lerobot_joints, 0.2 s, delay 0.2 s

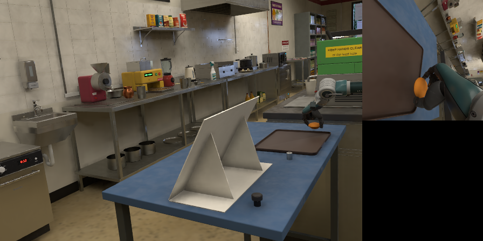R joints 114 103 -117 107 -132 65 -153, 408 -590 55, -13 -35 -93, 94 -35 0, 34, tips 15 12 124, 15 79 125, 7 43 68, -9 40 61, -21 40 56. Torso joints 634. Base. Camera 63 1018 440, 56 -80 -20, -83 -55 -9
{"j1.pos": 114.3, "j2.pos": 103.0, "j3.pos": -116.5, "j4.pos": 106.5, "j5.pos": -131.9, "j6.pos": 64.7, "j7.pos": -153.3, "grip.pos": 35, "thumb_x.pos": 15.1, "thumb_y.pos": 12.2, "thumb_z.pos": 124.0, "index_x.pos": 14.6, "index_y.pos": 78.8, "index_z.pos": 125.0, "middle_x.pos": 6.6, "middle_y.pos": 43.4, "middle_z.pos": 68.5, "ring_x.pos": -9.4, "ring_y.pos": 40.2, "ring_z.pos": 61.2, "little_x.pos": -21.2, "little_y.pos": 39.5, "little_z.pos": 55.5, "t1.pos": 634.0, "forward.pos": 0.0, "left.pos": 0.0, "turn_left.pos": 0.0}

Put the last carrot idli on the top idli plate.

{"j1.pos": 114.0, "j2.pos": 99.7, "j3.pos": -116.2, "j4.pos": 107.0, "j5.pos": -131.8, "j6.pos": 66.7, "j7.pos": -150.2, "grip.pos": 20, "thumb_x.pos": 14.8, "thumb_y.pos": 16.4, "thumb_z.pos": 123.6, "index_x.pos": 15.1, "index_y.pos": 74.9, "index_z.pos": 125.1, "middle_x.pos": 6.6, "middle_y.pos": 43.4, "middle_z.pos": 69.0, "ring_x.pos": -9.5, "ring_y.pos": 40.3, "ring_z.pos": 61.8, "little_x.pos": -20.7, "little_y.pos": 39.3, "little_z.pos": 55.6, "t1.pos": 634.0, "forward.pos": 0.0, "left.pos": 0.0, "turn_left.pos": 0.0}
